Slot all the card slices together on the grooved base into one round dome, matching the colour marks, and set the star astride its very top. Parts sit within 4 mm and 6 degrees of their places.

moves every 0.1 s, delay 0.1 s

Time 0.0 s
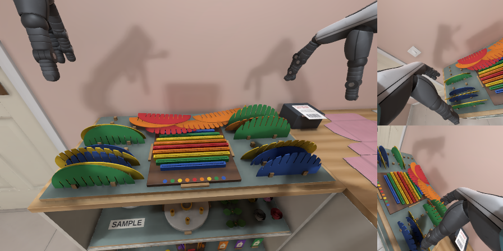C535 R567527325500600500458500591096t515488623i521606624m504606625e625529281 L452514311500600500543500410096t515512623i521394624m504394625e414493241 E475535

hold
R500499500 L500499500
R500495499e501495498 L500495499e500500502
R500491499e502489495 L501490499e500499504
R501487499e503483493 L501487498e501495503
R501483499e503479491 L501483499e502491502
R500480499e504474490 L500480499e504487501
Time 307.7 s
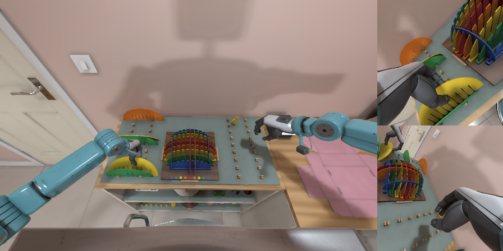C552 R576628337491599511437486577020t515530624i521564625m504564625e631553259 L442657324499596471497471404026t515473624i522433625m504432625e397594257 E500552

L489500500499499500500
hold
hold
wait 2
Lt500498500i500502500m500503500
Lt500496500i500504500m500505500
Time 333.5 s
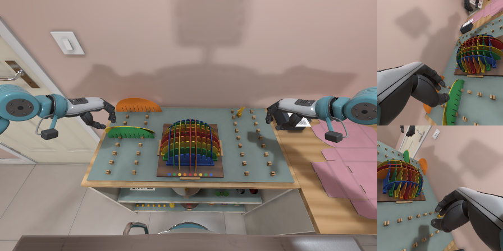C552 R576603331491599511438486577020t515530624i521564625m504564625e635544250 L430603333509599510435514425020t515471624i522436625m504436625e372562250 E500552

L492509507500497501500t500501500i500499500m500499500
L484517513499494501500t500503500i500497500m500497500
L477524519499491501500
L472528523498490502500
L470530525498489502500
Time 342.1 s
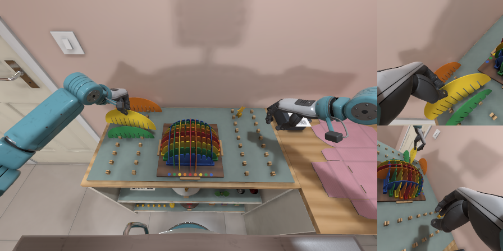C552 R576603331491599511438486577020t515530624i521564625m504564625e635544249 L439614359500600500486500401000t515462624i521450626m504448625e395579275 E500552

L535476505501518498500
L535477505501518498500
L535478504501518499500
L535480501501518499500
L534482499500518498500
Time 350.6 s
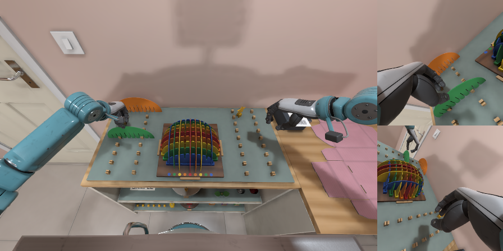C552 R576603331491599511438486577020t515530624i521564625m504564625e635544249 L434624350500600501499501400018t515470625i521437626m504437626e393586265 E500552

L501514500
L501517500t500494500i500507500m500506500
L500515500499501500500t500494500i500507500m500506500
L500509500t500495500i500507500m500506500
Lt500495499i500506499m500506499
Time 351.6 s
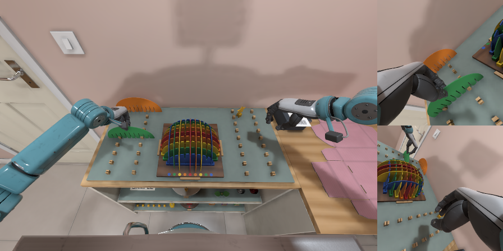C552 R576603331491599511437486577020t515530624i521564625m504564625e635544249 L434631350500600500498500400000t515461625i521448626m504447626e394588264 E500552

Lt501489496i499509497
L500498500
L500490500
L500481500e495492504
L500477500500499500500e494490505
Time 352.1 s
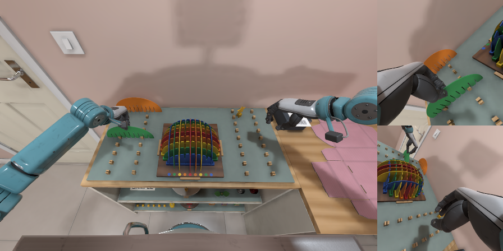C552 R576603331491599511437486577020t515530624i521564625m504564625e635544249 L434629350500600500498500400000t515461624i521449626m505448625e394587264 E500552

L500479500
L499488500
L500496500
hold
hold
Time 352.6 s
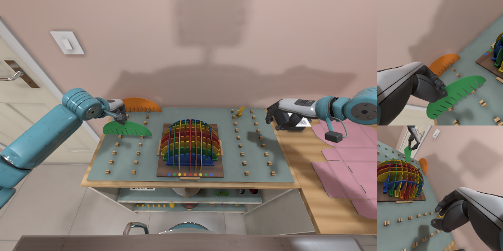C552 R576603331491599511438486577020t515530624i521564625m504564625e635544249 L434621350500600500499500400000t515461624i521449626m505448625e392584266 E500552

L509491499501505499500
L520481497501511499500
L528473495501515499500
L534470494500517499500
L535468494500518499500
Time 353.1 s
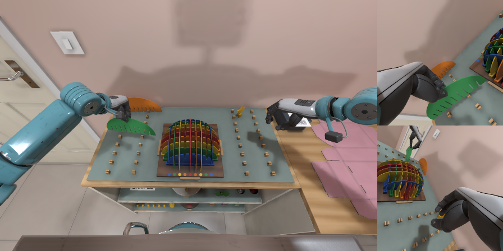C552 R576603331491599511437486577020t515530624i521564625m504564625e635544249 L441614349501600501486501401000t515461624i521449626m505448625e393583268 E500552

L535467494500519499500
L536468493500519499500
L536470493501519499500
L536474494501519498500
L535477494500519498500
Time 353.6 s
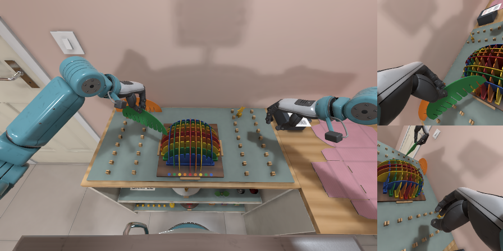C552 R576603331491599511438486577020t515530624i521564625m504564625e635544249 L460597345503600501453502412000t515461624i521449626m505448625e398578279 E500552

L535482494500519499500
L535486494500518499500
L535491494501518498500
L535495494501519498500
L536500494500519498500
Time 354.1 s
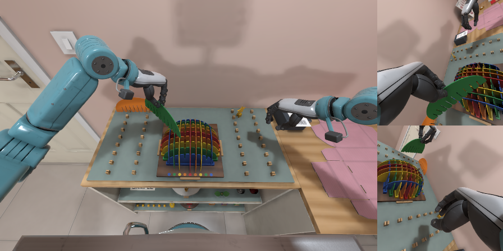C552 R576603331491599511438486577020t515530624i521564625m504564625e635544249 L479588342506600501426504433000t515461624i521449626m505448625e408575288 E500552

L536503494500518499500
L535508494501518499500
L535511494501519498500
L535513494501519498500
L536514494501518499500
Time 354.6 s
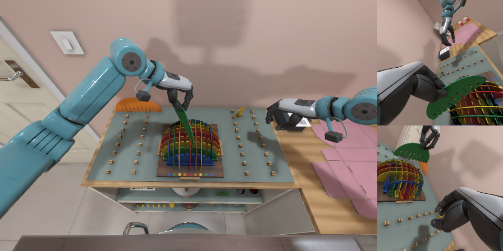C552 R576603331491599511438486577020t515530624i521564625m504564625e635544249 L498591338508600499408507462000t515461624i521449626m505448625e420575293 E500552

L536515494501518499500
L534514494500518499500
L528511495500515499500
L521508497501511499500
L511505498
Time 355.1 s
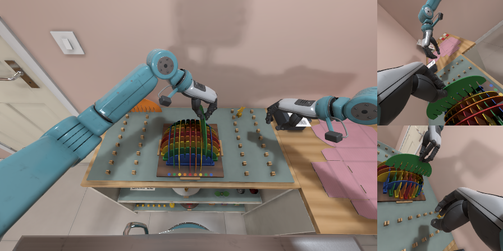C552 R576603331491599511438486577020t515530624i521564625m504564625e635544249 L516598335509600497401509494000t515461624i521449626m505448625e435575297 E500552

hold
hold
hold
L500509501500501499500
L500518501
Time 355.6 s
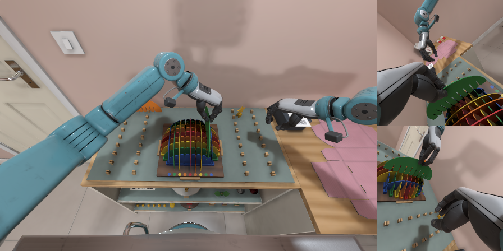C552 R576603331491599511437486577020t515530624i521564625m504564625e635544249 L519599335509600497400509498000t515461624i521449626m505448625e438575297 E500552

L500522500
L500522500
L500522500
L500522500
L500521500
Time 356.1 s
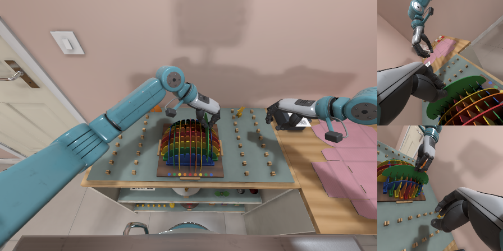C552 R576603331491599511438486577020t515530624i521564625m504564625e635544249 L519610335510599497401510499000t515461624i521449626m505448625e438580294 E500552

L500519500
L500512500
hold
hold
Lt502492497i500505498m500502499
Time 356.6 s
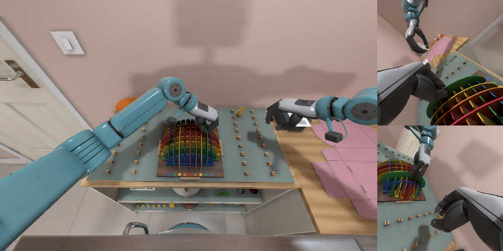C552 R576603331491599511438486577020t515530624i521564625m504564625e635544249 L519618335510599497401510499000t515461624i521449626m505448625e438583292 E500552

Lt501497499i500502499m500501499
Lt500501500i500499500m500499500
Lt500501500m500499500
Lt500502500i500498500m500498500
Lt500502500i500498500m500497500
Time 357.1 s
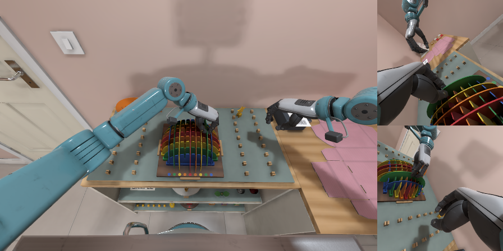C552 R576603331491599511438486577020t515530624i521564625m504564625e635544249 L519618335510599497401510499001t515463624i521447626m504446625e438583292 E500552

Lt500506500i499493500m500494500
Lt500508500i500487500m500491500
Lt500505500i500491500
hold
hold
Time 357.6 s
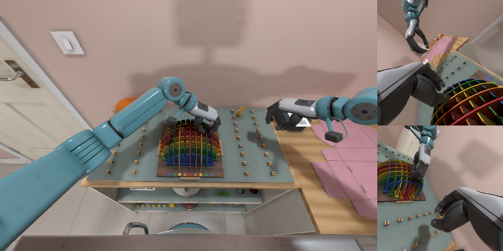C552 R576603331491599511437486577020t515530624i521564625m504564625e635544249 L519618335510599497401510499018t515470624i521436626m504437625e438583292 E500552

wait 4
L500498500
L499495500500499500500
L493487504500497500500
L487480508500494500500
L477482515500489500500
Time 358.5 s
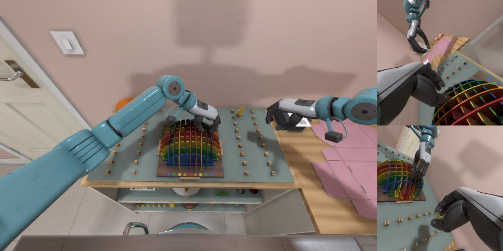C552 R576603331491599511438486577020t515530624i521564625m504564625e635544249 L518615336510599497401510497018t515470624i521436626m504437625e437582292 E500552

L468489520501484500500
L464493523501481499500
L463494524501480499500
L464494524501481500500
L464495523501481500500
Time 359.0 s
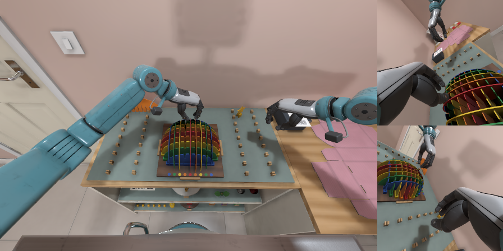C552 R576603331491599511437486577020t515530624i521564625m504564625e635544249 L502609346511599502406511469018t515470624i521436626m504437625e425581291 E500552

L464496524501481500500
L464497524501481500500
L464499524501481500500
L464501523501481499500
L464503524501481499500
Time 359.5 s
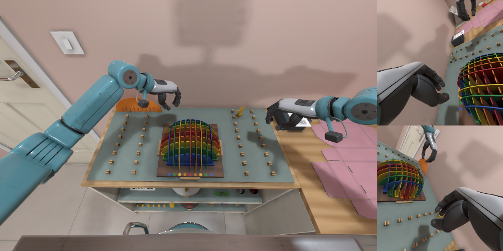C552 R576603331491599511438486577020t515530624i521564625m504564625e635544249 L483607359510599507422512439018t515470624i521436626m504437625e416581288 E500552

L464506524501480500500
L464508524502480500500
L464509523502481500500
L464510524501481500500
L465513524501481500500
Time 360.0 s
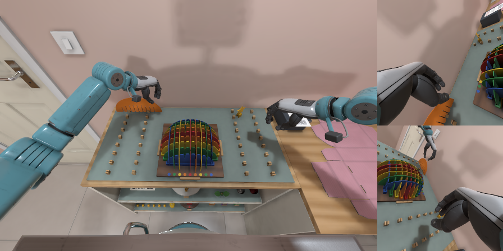C552 R576603331491599511438486577020t515530624i521564625m504564625e635544249 L463610372508599512449515416018t515470624i521436626m504437625e411581286 E500552

L465514524501481500500
L465514523501481500500
L465514524502481500500
L466514523502481500500
L472511519501484500500
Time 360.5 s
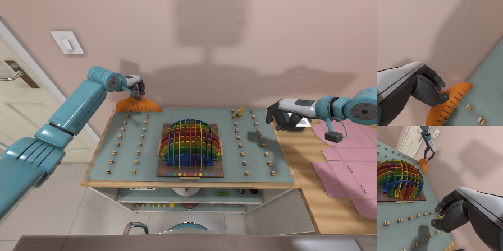C552 R576603331491599511438486577020t515530624i521564625m504564625e635544249 L444617385503599516481516403018t515470624i521436626m504437625e413581286 E500552

L479508514501488500500
L489504508
L496501503501498501500
hold
hold
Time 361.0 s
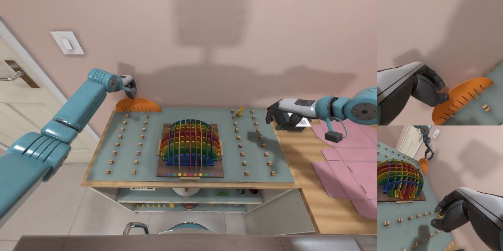C552 R576603331491599511437486577020t515530624i521564625m504564625e635544249 L435621391501598517499517402018t515470624i521436626m504437625e416580289 E500552

L501508501t500497500i501505499m500503500
L501515502t500495500i501507499m500505500
L501517502
L500514502t500496500i500505500m500505500
L500509501t500496500i500504500m500505500
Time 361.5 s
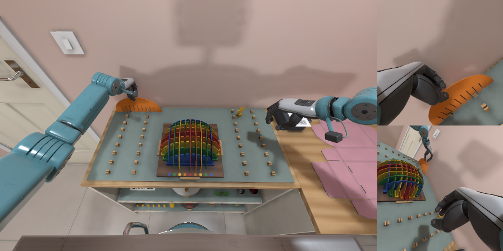C552 R576603331491599511438486577020t515530624i521564625m504564625e635544249 L435625392500598518498518402010t515466624i522442625m504441625e418581289 E500552

L500503501t500496500i500504500m500505500
Lt500496500i500505500m500505500
Lt500496500i500504500m500505500
Lt500499500i499502500m499500500
Lt500495498i499502499m500500499
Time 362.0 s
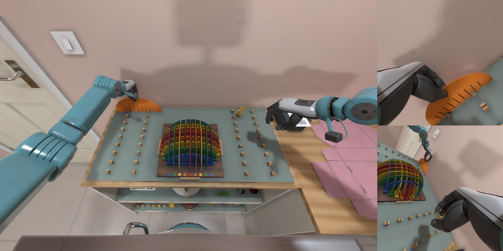C552 R576603331491599511437486577020t515530624i521564625m504564625e635544249 L435628392500598518498518402000t515462625i522447626m504447626e419581289 E500552

Lt501491496i499504497m500501498
Lt501489496i500506497m500503498
L500499500t501491497
L500491500499499500500
L499482500498499500500
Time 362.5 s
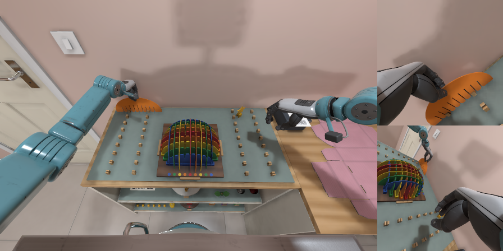C552 R576603331491599511437486577020t515530624i521564625m504564625e635544249 L435628392500598518498518402000t515460624i521447625m504447625e419581289 E500552

L499476501496500500500i499506498
L499476502494500500500
L500475502492500500500e501479514
L500476502491500500500e503477514
L500478501492500500500e505478513
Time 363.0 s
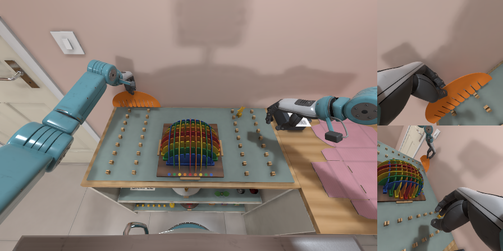C552 R576603331491599511437486577020t515530624i521564625m504564625e635544249 L435616393500600509499509400000t515460624i521448625m504447625e418574293 E500552

L501482501493500500500
L500489501
L500496500
hold
hold
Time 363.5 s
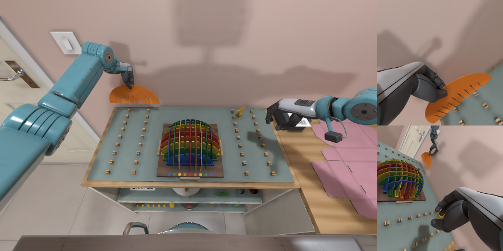C552 R576603331491599511438486577020t515530624i521564625m504564625e634544249 L435609393500600500499500400000t515460624i521448625m504447625e420567298 E500552

L507497494500505500500
L515493487501511499500
L521490480501515499500
L524488477501518499500
L526487476501519499500
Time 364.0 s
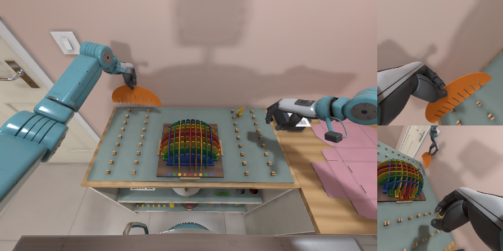C552 R576603331491599511437486577020t515530624i521564625m504564625e635544249 L440606388501600501486501401000t515460624i521448625m504447625e417570295 E500552

L526487476501519498500
L527488476500519498500
L527488475500519498500
L527488476501519498500
L526490476501519499500
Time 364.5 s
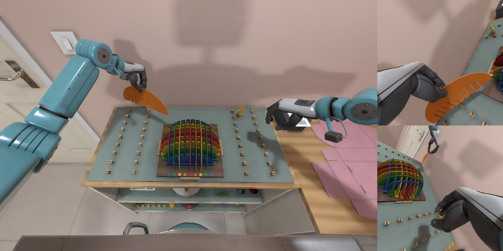C552 R576603331491599511437486577020t515530624i521564625m504564625e635544249 L454600375503600502453503412000t515460624i521448625m504447625e412574291 E500552

L526492476501519499500
L526492476501519498500
L526493476500519498500
L526495476500519499500
L527496476501519499500
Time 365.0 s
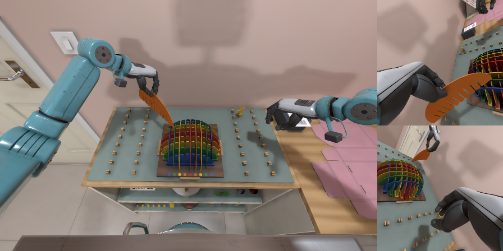C552 R576603331491599511437486577020t515530624i521564625m504564625e635544249 L468595362507600503426507433000t515460624i521448625m504447625e412576290 E500552

L527497476501519498500
L527498476501519498500
L526499476501519499500t500491497
L526500476500519499500
L526500476500518499500
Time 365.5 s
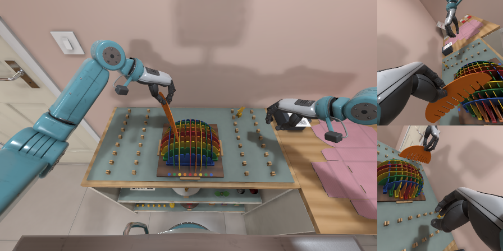C552 R576603331491599511437486577020t515530624i521564625m504564625e635544249 L483594349509600502407509463000t515460624i521448625m504447625e416578290 E500552

L526500476501518499500
L525500477501518498500
L521500481501515499500
L516500486500511499500
L509499493500506499500
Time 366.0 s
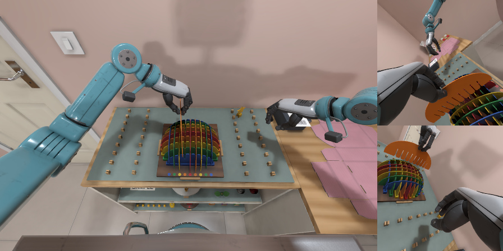C552 R576603331491599511437486577020t515530624i521564625m504564625e635544250 L496594337512599501401512495000t515460624i521448625m504447625e422579292 E500552

L502500498
hold
hold
L501507500
L501515499
